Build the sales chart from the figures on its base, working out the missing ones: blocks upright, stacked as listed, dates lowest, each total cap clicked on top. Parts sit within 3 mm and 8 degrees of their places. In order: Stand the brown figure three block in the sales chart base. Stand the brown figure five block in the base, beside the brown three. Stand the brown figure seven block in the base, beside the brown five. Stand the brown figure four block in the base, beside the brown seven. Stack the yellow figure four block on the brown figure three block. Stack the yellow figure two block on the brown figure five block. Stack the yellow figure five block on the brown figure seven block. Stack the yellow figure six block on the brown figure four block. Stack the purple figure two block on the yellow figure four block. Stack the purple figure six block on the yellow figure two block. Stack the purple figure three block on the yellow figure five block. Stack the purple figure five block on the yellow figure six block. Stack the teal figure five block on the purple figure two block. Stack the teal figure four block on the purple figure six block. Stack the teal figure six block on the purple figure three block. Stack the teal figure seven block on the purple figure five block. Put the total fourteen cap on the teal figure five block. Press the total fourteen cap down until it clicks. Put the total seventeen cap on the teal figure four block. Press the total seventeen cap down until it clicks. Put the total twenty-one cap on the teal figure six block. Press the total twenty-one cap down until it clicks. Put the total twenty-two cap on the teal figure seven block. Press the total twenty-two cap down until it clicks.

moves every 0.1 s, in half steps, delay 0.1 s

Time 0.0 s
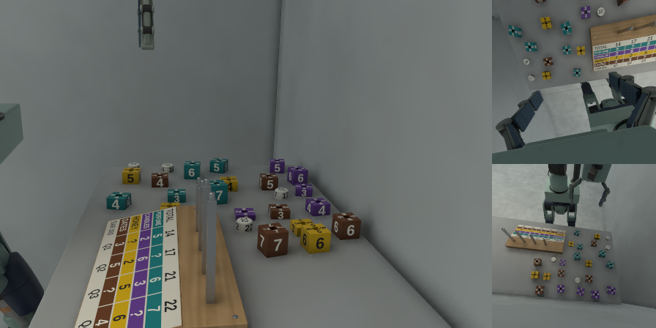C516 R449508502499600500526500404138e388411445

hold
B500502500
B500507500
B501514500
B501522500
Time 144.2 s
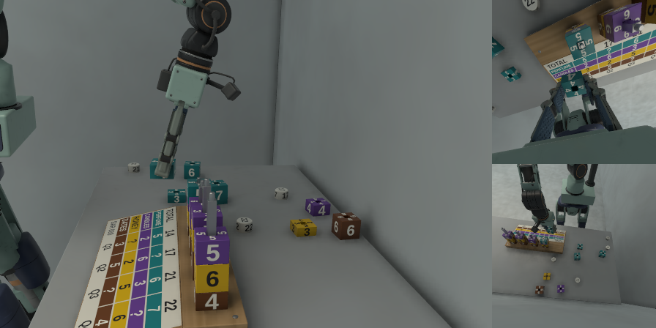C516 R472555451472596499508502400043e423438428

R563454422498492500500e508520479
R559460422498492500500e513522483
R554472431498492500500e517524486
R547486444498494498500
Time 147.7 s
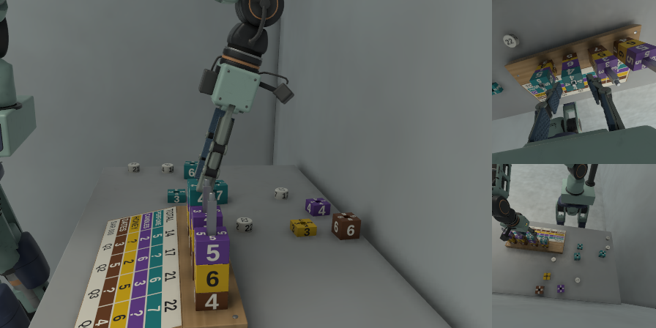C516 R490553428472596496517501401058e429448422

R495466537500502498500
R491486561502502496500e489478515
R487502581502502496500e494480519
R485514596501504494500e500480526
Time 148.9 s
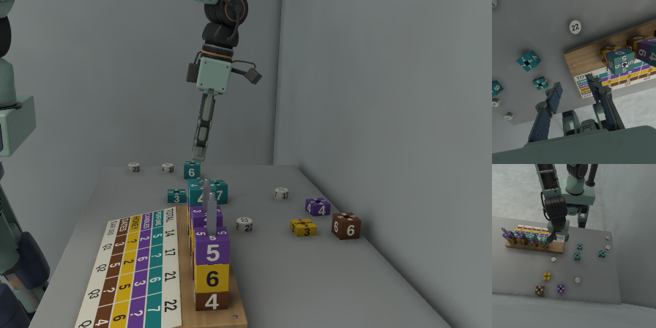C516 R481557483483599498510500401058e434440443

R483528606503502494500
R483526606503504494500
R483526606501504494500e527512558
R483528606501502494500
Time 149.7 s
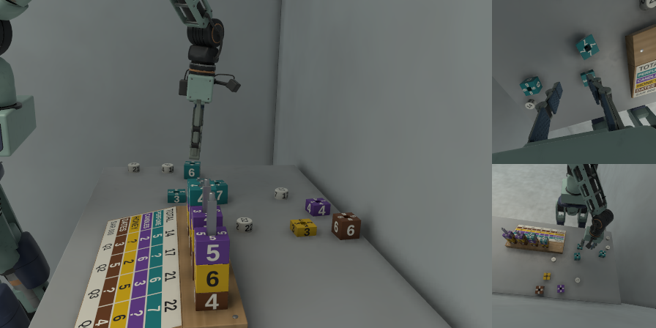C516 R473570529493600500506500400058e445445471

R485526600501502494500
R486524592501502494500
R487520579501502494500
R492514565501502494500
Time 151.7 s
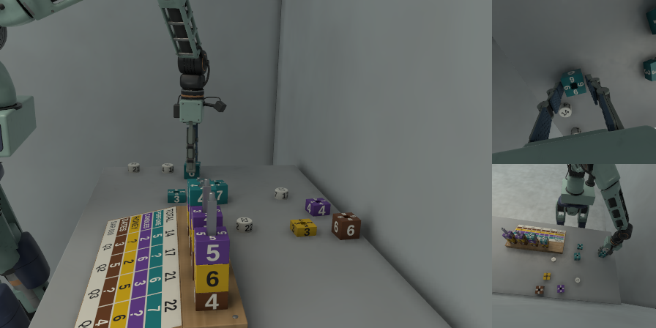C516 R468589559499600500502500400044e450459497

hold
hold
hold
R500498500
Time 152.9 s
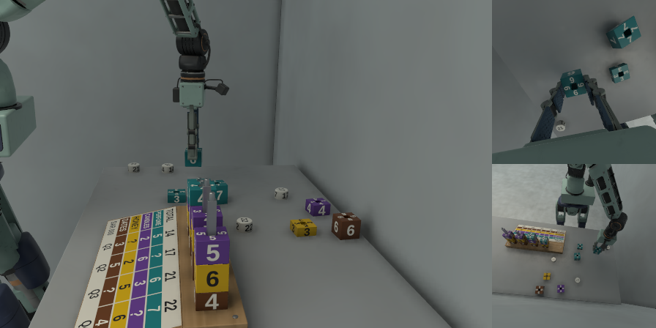C516 R471573541500600501504501400043e445447482

R517462394498496500500e471464422
R516466392e469470422
R517466394498498500500
R517466394498498502500
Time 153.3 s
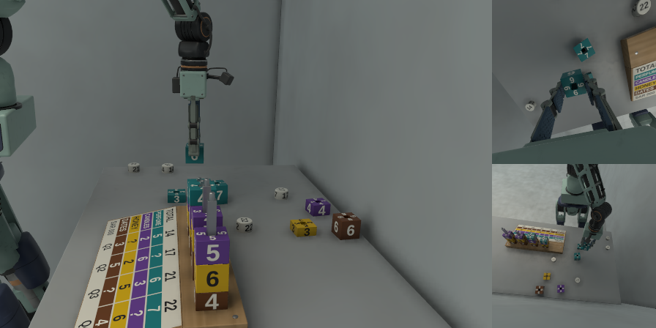C516 R475564515500600501506501400043e436436460

R516466392498496502500
R514468392e456480436
R514468390500498500500e456484438
R516468392500496500500e457486444
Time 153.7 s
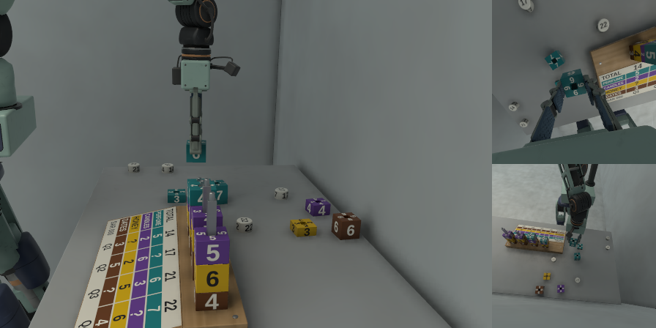C516 R479557492500600501509501400043e426432446

R516468392e457490450
R516468392498498500500e458492454
R516466392498498500500e460496457
R517466394498496500500e464498461
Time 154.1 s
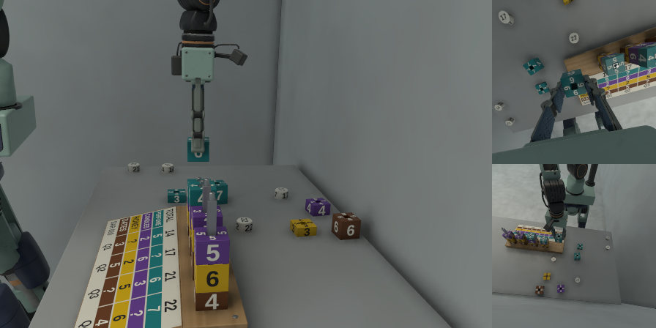C516 R482549469500600501511501401043e417430435

R516466392e467500463
R516468392500498500500e471504463
R516468392500498500500e475508464
R516470392498496500500e479510466
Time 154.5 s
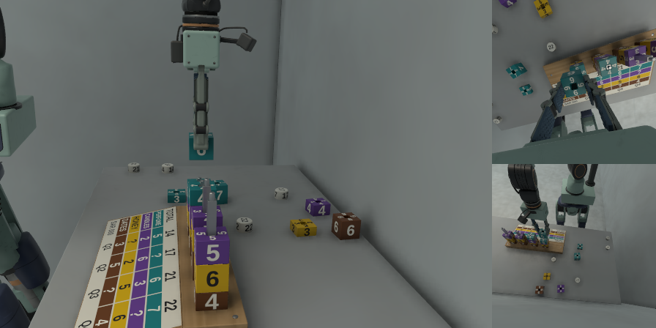C516 R486543448500600502513502401043e411430429

R516470392e483514467
R517472394498498500500
R515478396500498500500
R514488406500498500500
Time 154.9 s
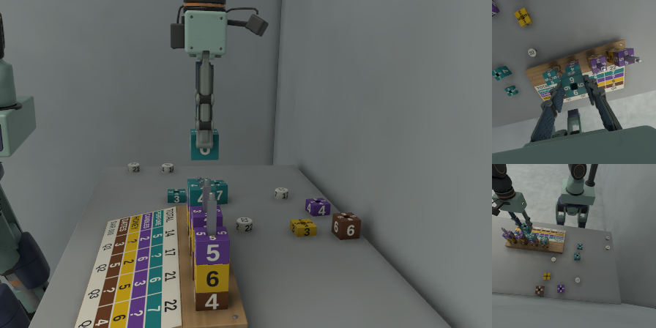C516 R489537425500600502515502401043e408433421

R511498421498498500500
R509506443
R505512465498498498500e502516482
R502512482
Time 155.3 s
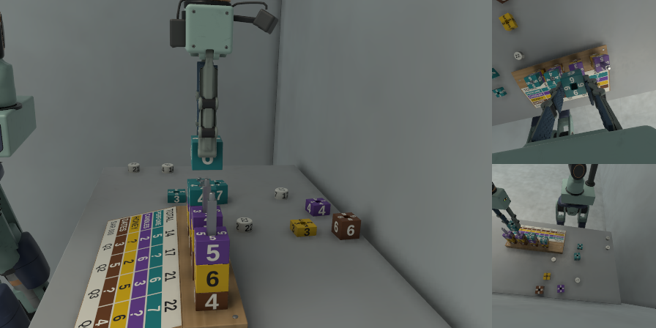C516 R492537410500600502517502401043e408438416

R501508494
hold
hold
R500500500
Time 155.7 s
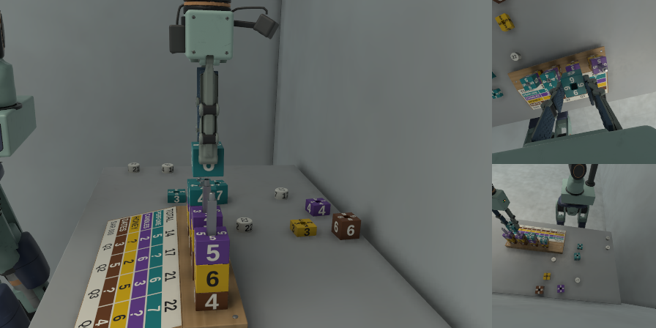C516 R492538408501600501517501402043e408440414

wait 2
R500504500
R500508500
R500520500
R500532500
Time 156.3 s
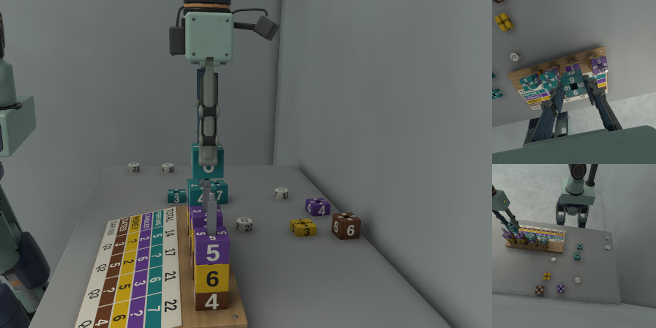C516 R492539408501600501517501402043e408440414

R500544500
R500548500
R500546500
R500538500
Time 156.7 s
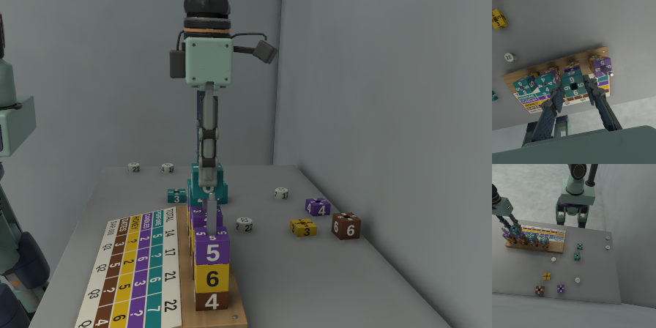C516 R492549408500600501517501402043e411444412

R500524500
R500510500
hold
hold
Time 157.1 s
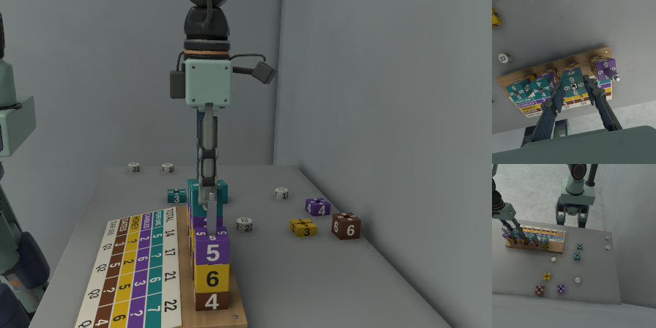C516 R492553408501600501517501401043e412445411

R500502500502500500515
hold
hold
hold
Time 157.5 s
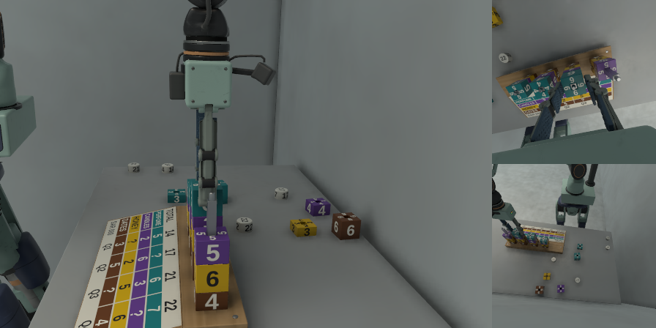C516 R492554408501600502517502402054e412445411

R500498500
R500494500
R500482500e494496501
R500464500e488490503
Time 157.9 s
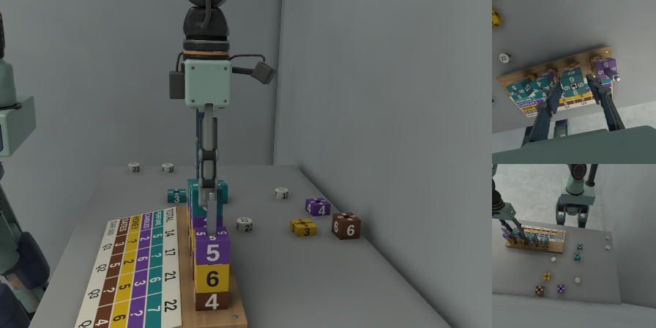C516 R492553408501600502517502402058e412445411

R500448502e487480511
R499434510e486472517
R498438526e488472521
R498454548500498500500e492474527
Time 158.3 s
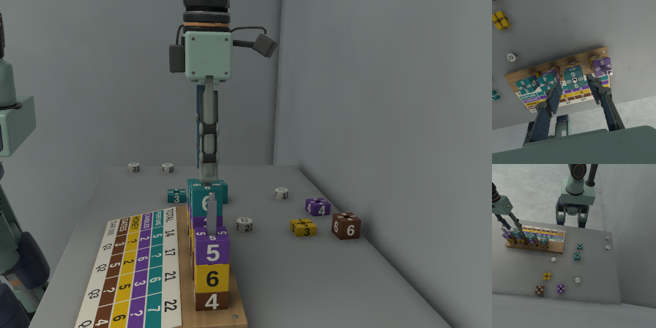C516 R492542409501600502517502402058e409441413

R499478572500496500500e501476530
R500500592500494500500e509480529
R499520602500494502500e519486528
R497532603500494502500e524494526
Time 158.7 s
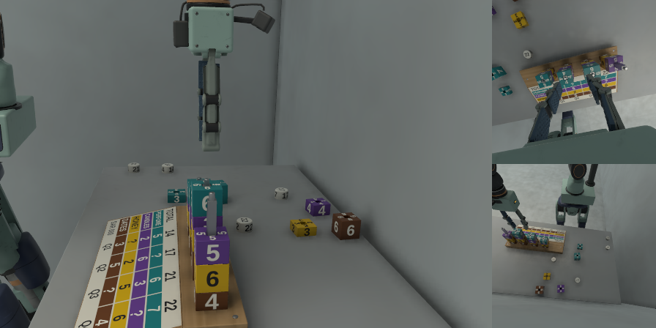C516 R491537424501600502520501402058e408435419

R497540605500494500500e528498526
R499542604500494500500
R499542602502494500500
R499544602502494500500
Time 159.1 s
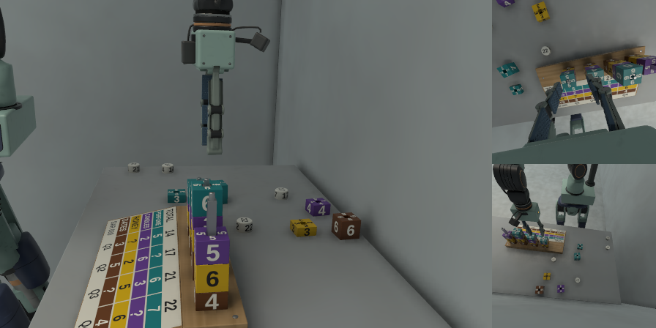C516 R491546449500600501525501403058e417434427

R497544601500494500500e545512530
R497542601500494500500e547516532
R499542600502494500500e549518536
R499544604502494500500e552520541
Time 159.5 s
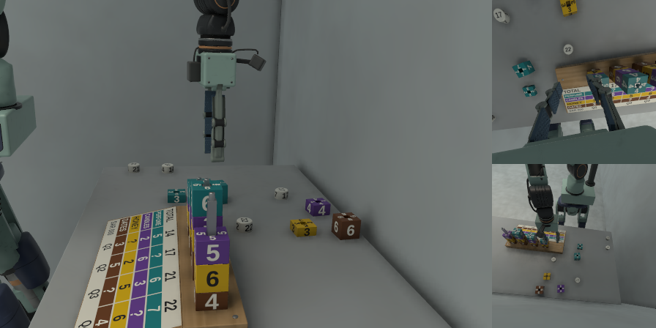C516 R490555471500600501529501404058e428438435

R499544602500494500500e552524547
R497544603500494500500e551526552
R499542599502494500500e549528552
R498540593e545528550
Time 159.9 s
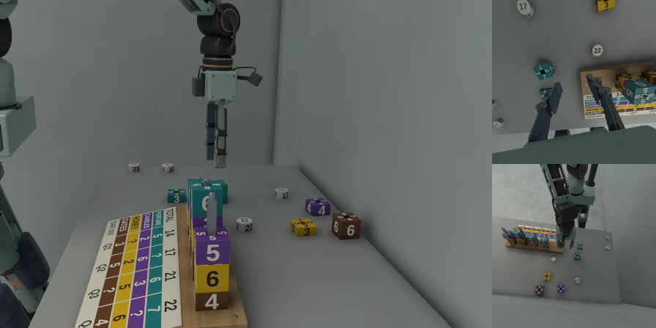C516 R489565493499600501533501406058e439443446

R499536576500496498500e538528547
R499530560500496498500e530524539
R500526544
R500520526502498500500
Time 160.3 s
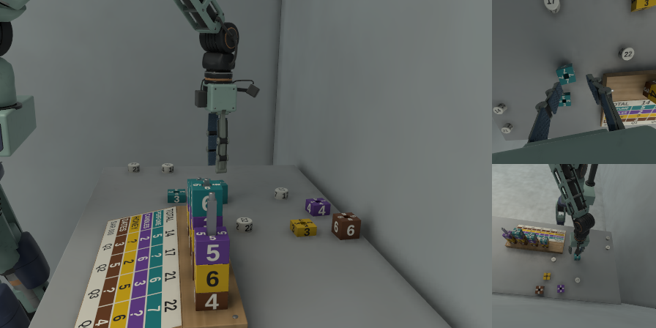C516 R489573509499600500536500407058e446449455

R499514512
R498508504
R500504500
R500502500
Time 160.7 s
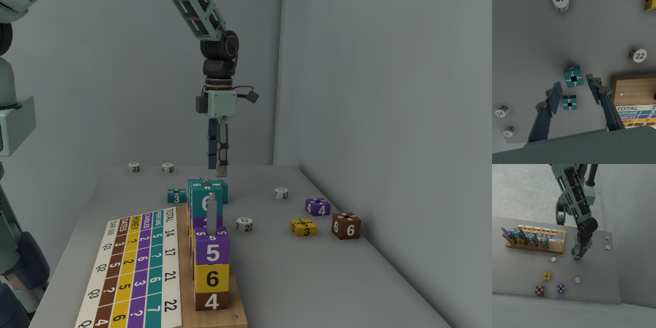C516 R489575511499600501536501407058e447450456

hold
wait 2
R500502500
R500510500
R500526500
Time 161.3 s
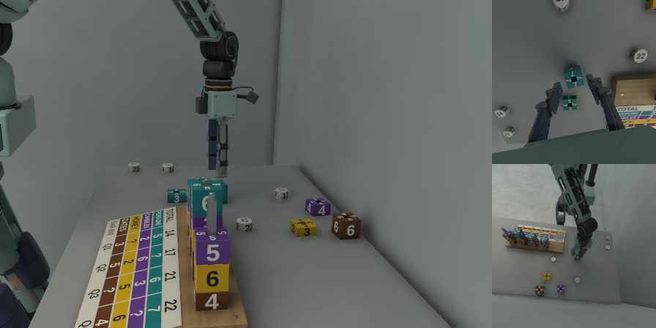C516 R489576511499600501536501407058e447450456

R500540500
R500544500
R500540500500502500474
R500526500
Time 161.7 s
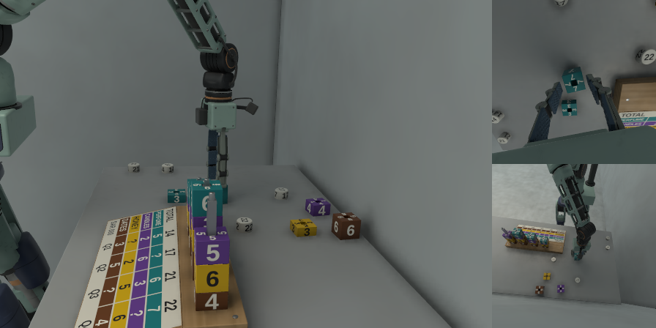C516 R489584511499600501536501407058e451455458

R500514500
R500504500
hold
hold
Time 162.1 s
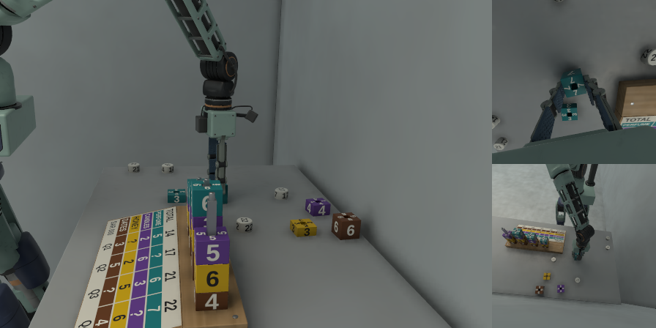C516 R489587511499600501536501407043e452456459

R500500500500500500490
R500494500
R500474496
R499452492e480474482
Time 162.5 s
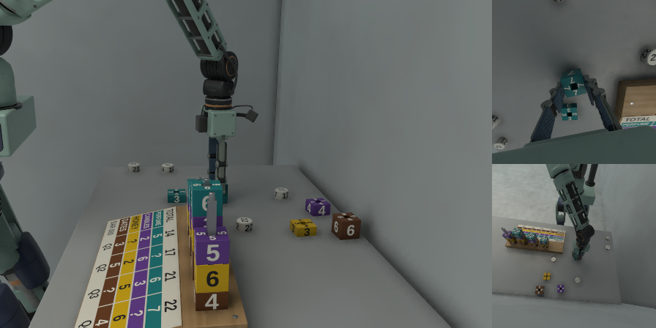C516 R489586511499600501536501407043e451456459

R500430482e469462473
R501416468500502500500e459452466
R501410450e450450456
R502416434500502500500e448454453
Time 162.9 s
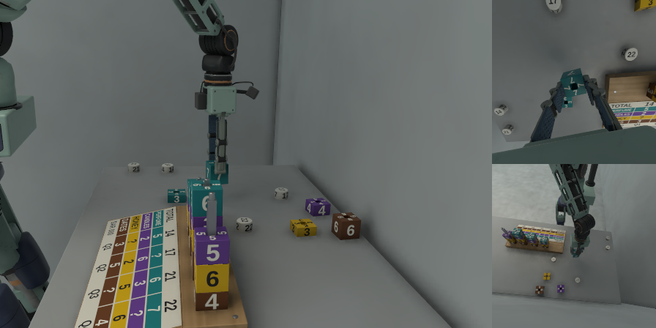C516 R489567504500600501535501406043e442445451

R503428417500504502500e445460449
R504438407500506502500e447468451
R505450401e450474452
R505458397498504500500e452480454
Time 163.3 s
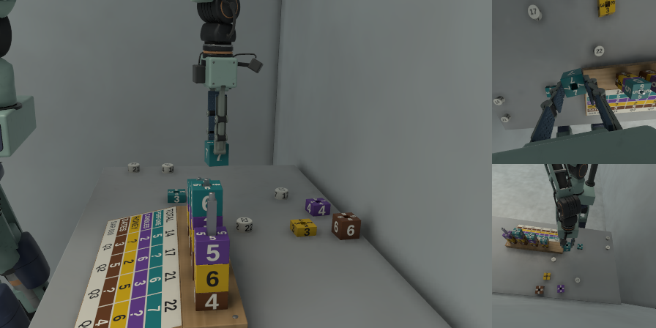C516 R490555488500600502532502405043e433438443

R505462395498506500500
R504464393500506500500
R506464393500504500500
R507466395498504500500e463496465
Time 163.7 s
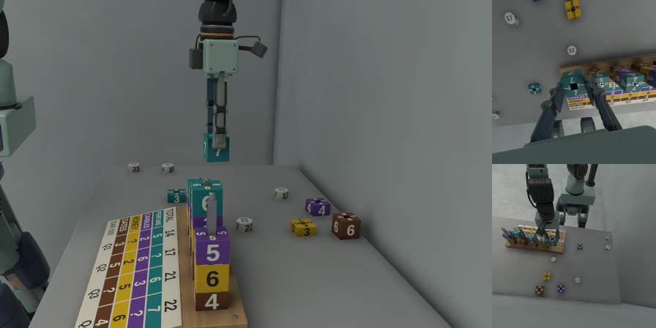C516 R491546465500600502529502404043e422434433

R505466395498506500500e467500465
R505466395498506500500
R504464393500506500500
R504466393
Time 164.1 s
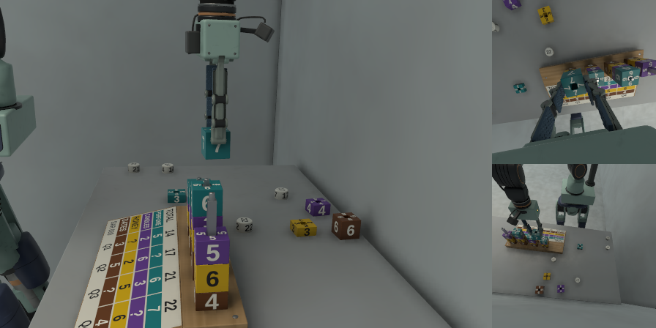C516 R493538439500600502525501403043e412434424

R504466393500504500500e481512470
R504466393498506500500e485514471
R504466393498506500500e492516473
R504470393498506500500e495520472
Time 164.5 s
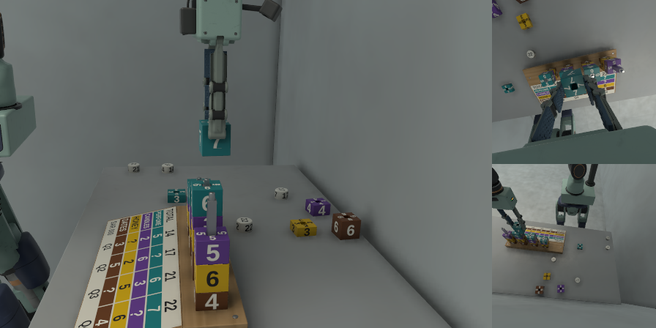C516 R494530416500600502521502402043e409437418

R507480395
R505490397500504500500
R504508415498504500500
R504524433498504500500
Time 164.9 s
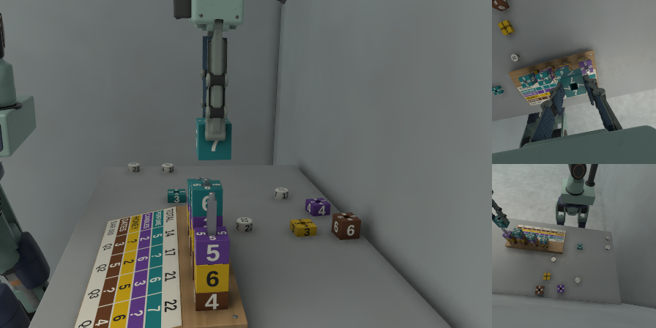C516 R495528394500600502518502402043e410443411

R502532460
R502530480
R499520492
R500510500
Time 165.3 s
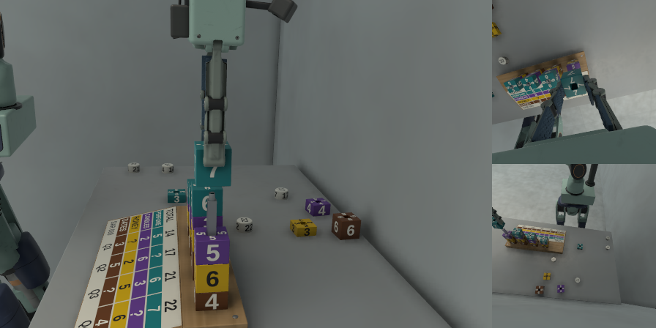C516 R496534388500600502517502401043e412446409

hold
hold
R500500500
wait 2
R500504500
R500510500
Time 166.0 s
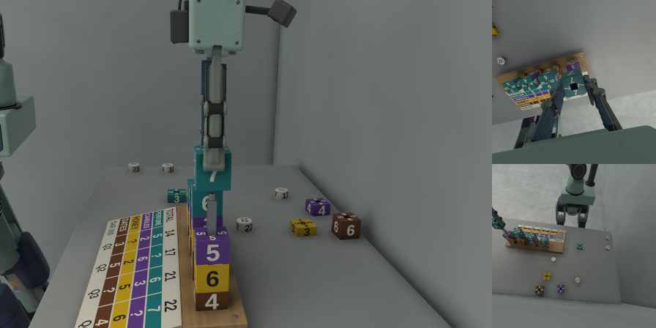C516 R496535389500600502517501402043e412447409

R500522500
R500534500e499514488
R500546500500502498500
R500554500
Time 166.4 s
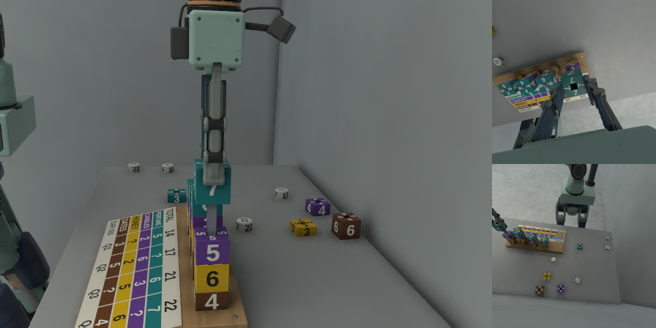C516 R496542389501600502517501401043e412449407

R500552500
R500542500
R500526500
R500512500
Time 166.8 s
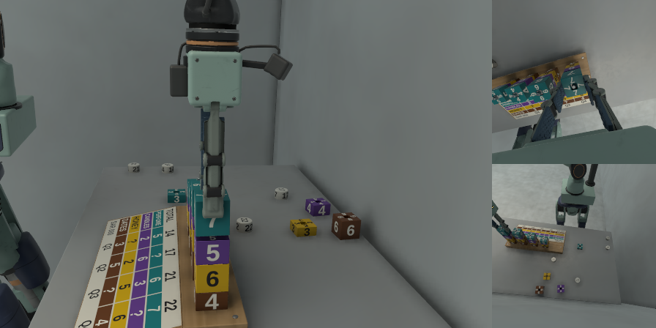C516 R496551389501600502516501401043e413452405

R500504500
hold
hold
R500502500500500500515
hold
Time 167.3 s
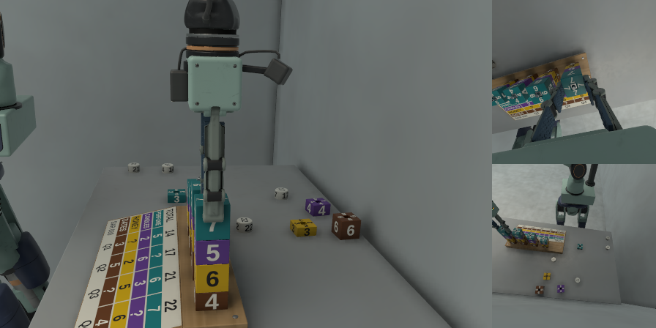C516 R496551389501600501516501401043e414453405

hold
hold
R500498500
R500494500
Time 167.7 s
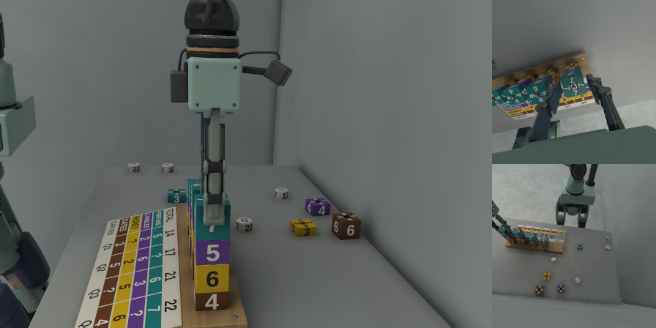C516 R496552389501600501516501401058e413453405

R500482500
R500464500
R498448504
R497438510e487478511
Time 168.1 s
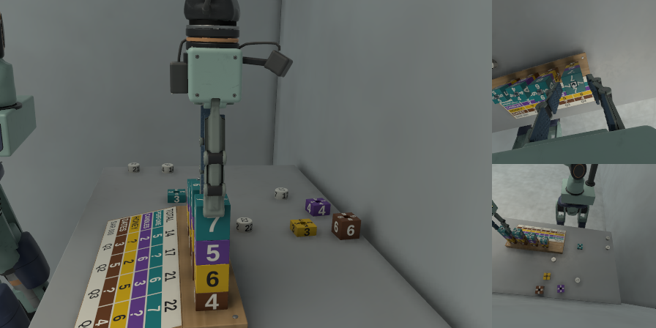C516 R496548389501600501516501401058e413451406

R493442529500498500500
R487458555500496502500
R481474580500496502500
R477490596500496500500
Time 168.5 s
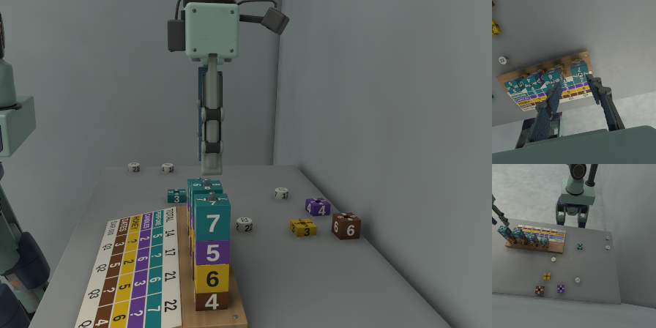C516 R493535397501600501518501402058e408441412

R473504603500496500500e479460530
R472512607500496502500e484468528
R474518607502494502500
R476522607502494500500
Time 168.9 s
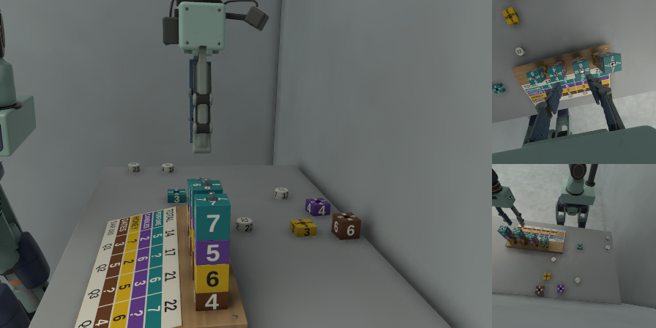C516 R488536417501600500521500402058e405435418

R475526605502496500500
R473528605502496502500e507484530
R473528605502494502500e513488529
R473528605e517488531
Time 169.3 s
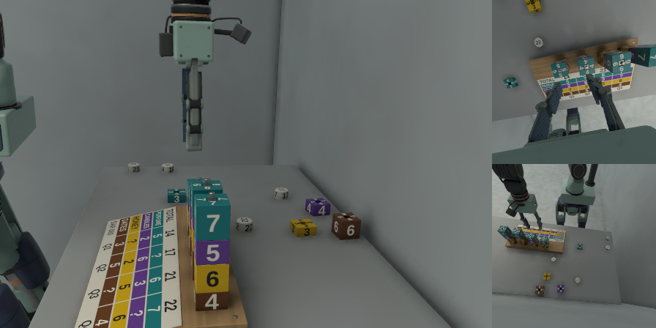C516 R481542442500600501525501403058e406429427

R474530607500496500500e521490532
R474530607500494500500
R475530605502494500490
R475528605502496500500
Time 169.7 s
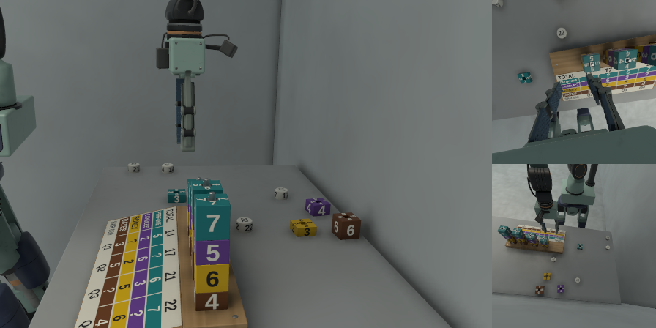C516 R476549465500600500528500404058e412427435

R475530605502496500500
R475528605502496500500e540508539
R473530605502494500500e544512540
R473528605502494500500e545512548
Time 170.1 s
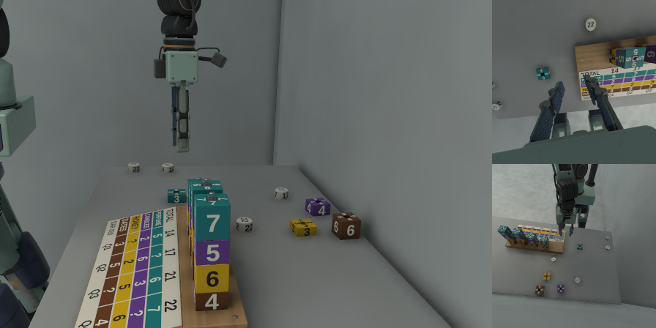C516 R470554485500600500531500405048e418427443

R474530607500496500500e547516554
R474530607500496500500e548520560
R473530605502494500500
R475528605
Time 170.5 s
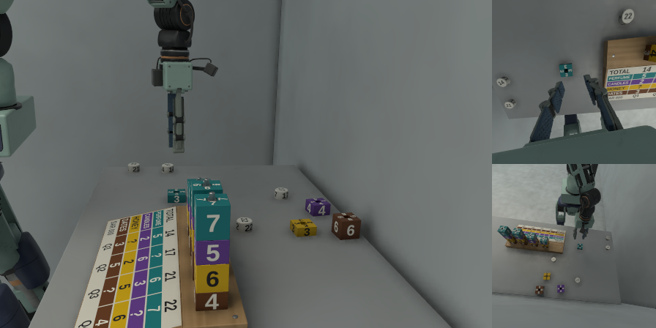C516 R464562511500600500535500406048e431432458

R475528605502496500500
R473528605500494500500
R473528605500494500500e535534573
R475528605502496500500e533538571
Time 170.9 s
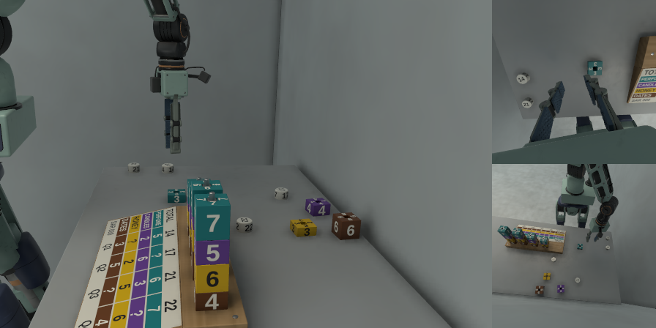C516 R458568534500600500538500408048e439438475

R475528603502496500500e525538576
R475528601502496500500e517538577
R476526593502496500500e512538571
R479522582502496500500e508536564
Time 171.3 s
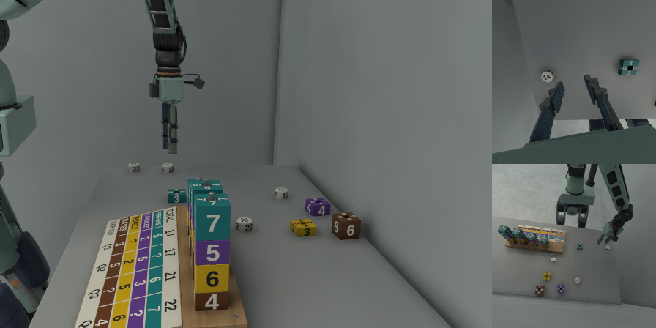C516 R452574556499600500541500409048e443447492

R484518566e505528550
R488512547502498500500e501520536
R493508529e500514522
R497504514e499508510
